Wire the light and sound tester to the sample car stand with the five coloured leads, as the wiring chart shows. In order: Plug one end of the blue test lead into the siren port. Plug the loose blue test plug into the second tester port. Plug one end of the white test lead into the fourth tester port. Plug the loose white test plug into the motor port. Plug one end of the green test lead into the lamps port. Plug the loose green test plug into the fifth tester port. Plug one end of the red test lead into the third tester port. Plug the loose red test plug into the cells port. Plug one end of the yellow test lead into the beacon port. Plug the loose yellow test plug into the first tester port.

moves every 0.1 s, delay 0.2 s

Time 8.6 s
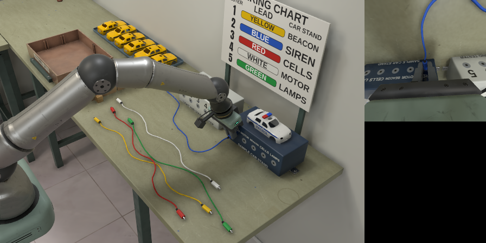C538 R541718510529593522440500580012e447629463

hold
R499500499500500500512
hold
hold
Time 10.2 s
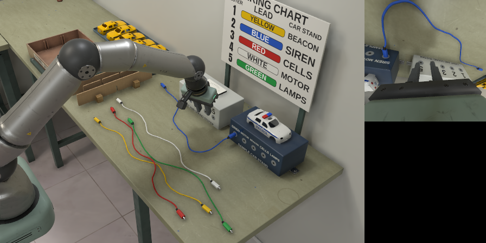C538 R516707531519593532413500549030e438618462

R469502536500482501500
R467501538500482501503
R468502537500483500500
R468501537500483500500
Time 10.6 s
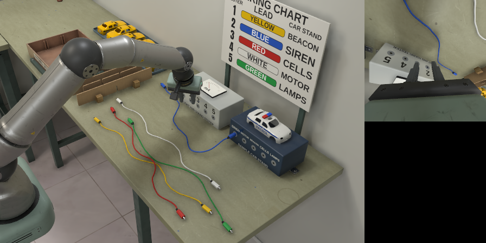C538 R502708548509593536403500523036e438619466

R467501538500482500500
R468503538500482500500
R469503540500482500500
R476505543500483501503
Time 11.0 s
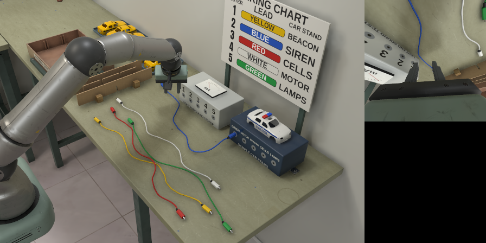C538 R488709565499593537400500496036e438622473

R489506546500484501500
R500508543500486500500
R505508537501489500500
R506506525501493500500
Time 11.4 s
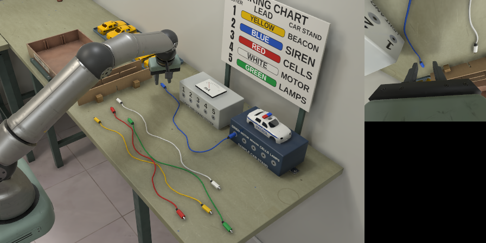C538 R480711584489593535404499471039e441632486

R504503512
R502500504
R501500501
hold
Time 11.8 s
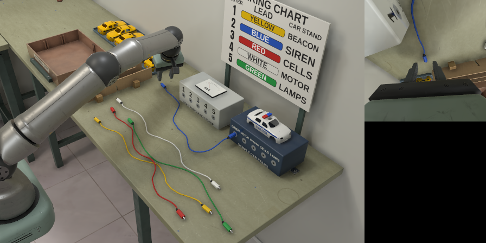C538 R482713593486593534407500463039e442645497

hold
hold
R499509504500500500494
R497518508500499500489
R496523510
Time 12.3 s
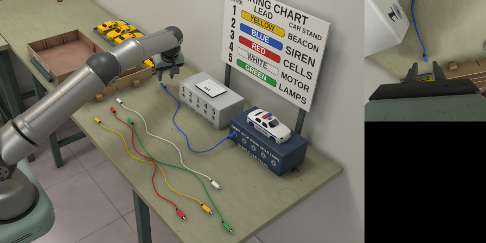C538 R482713593486593534407500463039e442646497

R496522509
R497519507
R498515506
R499509504
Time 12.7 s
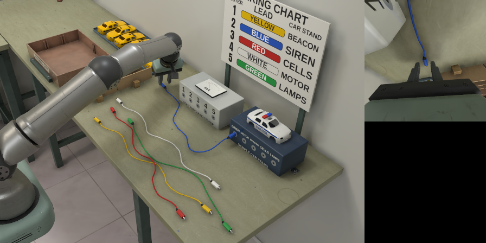C538 R480722597485593534408500462028e443651501

R499505502
R500502500
R500501500
R500500500501500500472
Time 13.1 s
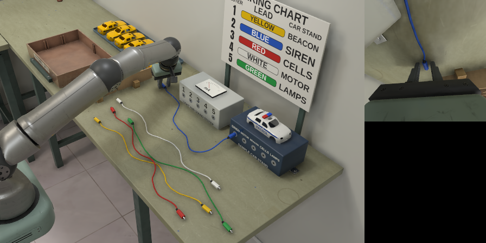C538 R479727599486593534408500462028e443654502

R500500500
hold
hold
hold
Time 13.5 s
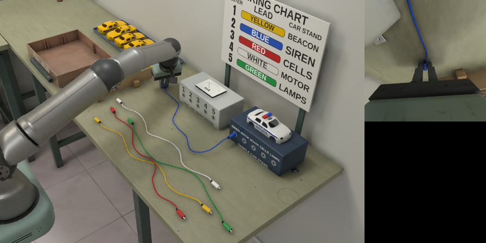C538 R480727599486593535408500462012e443654502

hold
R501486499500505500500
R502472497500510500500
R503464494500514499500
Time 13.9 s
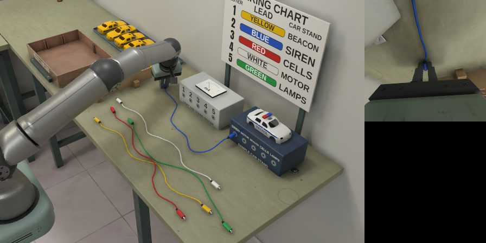C538 R480726599486593535407500463012e443654502

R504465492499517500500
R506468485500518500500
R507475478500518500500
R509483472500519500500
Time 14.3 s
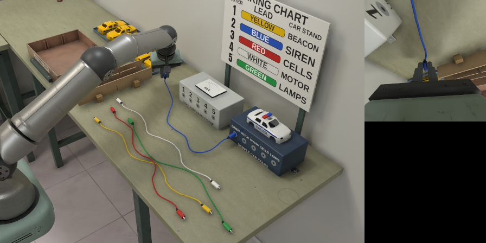C538 R481711596495593537401500485013e439642498

R509491470500519501500
R509495468500519501500
R510497467499519500500
R509497468499518500500
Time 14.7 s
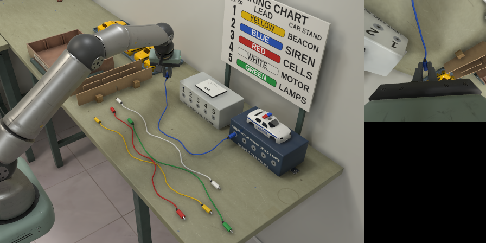C538 R485705583505592538401500514012e435628489

R509497468500518500500
R510497467500519500500
R510498467499519500500
R511503468499518500500e491488490
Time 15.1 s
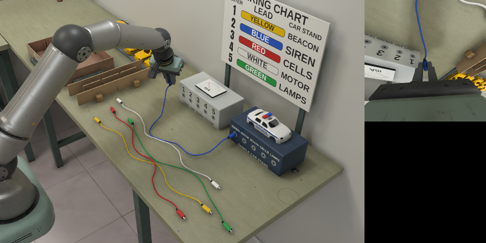C538 R489704569516592535409500541012e429618482

R512509470500518500500
R514520479500519500500
R514529492499518500500
R512530500499515500500
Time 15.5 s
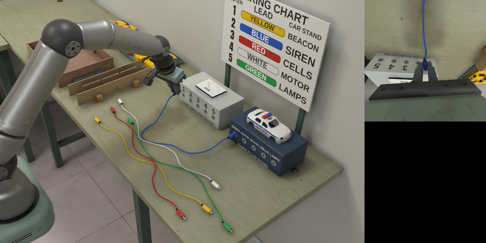C538 R494706555525593529424500566012e425613478

R509524503500511500500
R505514502500506499500
R502506501
R500501501500500500500
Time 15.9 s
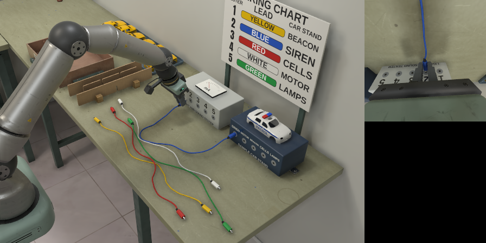C538 R499718555530593523439500579012e426618486

R500500500
hold
hold
R501499501498500503500
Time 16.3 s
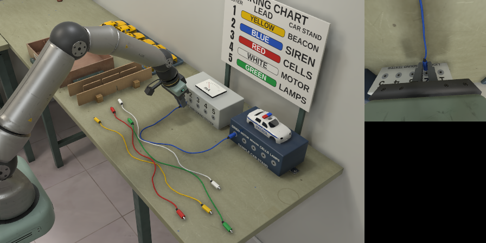C538 R499718555530593522440500580012e426618487

R502499502495500507500
R502500503494500508500
R502500503494500508500
R503499502494501508500
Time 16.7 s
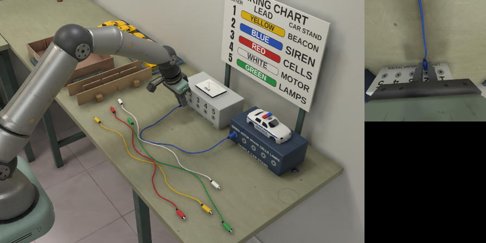C538 R500718556524595518440500580012e428620487

R503499502494501508500
R504500503
R506500505
R507500505500500500500
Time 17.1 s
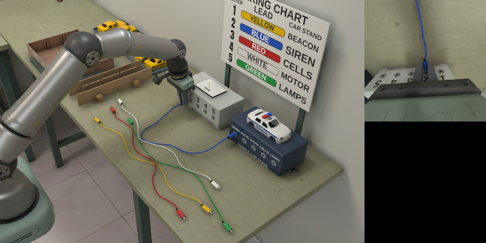C538 R501718557513599509440500580012e433627491

R508500506
R508500506
R507500506
hold
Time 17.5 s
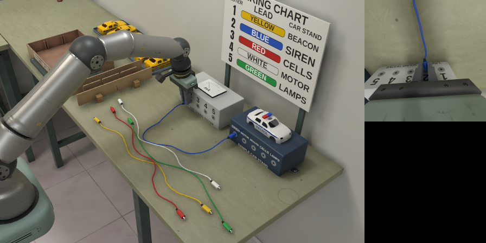C538 R503718558511599508440500580012e435631493

hold
R501500501
R499500500
hold
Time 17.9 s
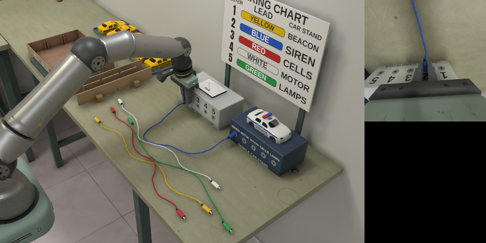C538 R503718559512599508441500580012e436632494

hold
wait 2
R499500500500500500512
hold
hold
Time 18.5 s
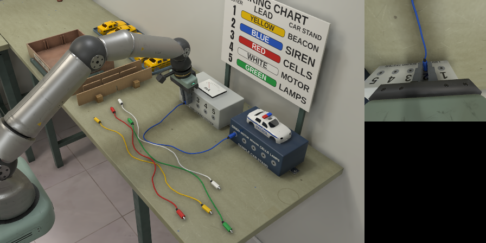C538 R503718559513599509441500580012e435631493

hold
R499492499500497500500
R496478498501492499500
R489471499502488498500
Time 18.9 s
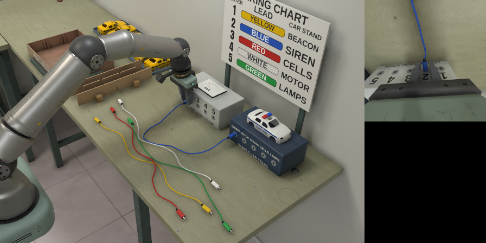C538 R503718559513599509440500580024e435631493

R480475500502484498500
R473485502502481498500
R470494503502481498500
R470500505502481499503
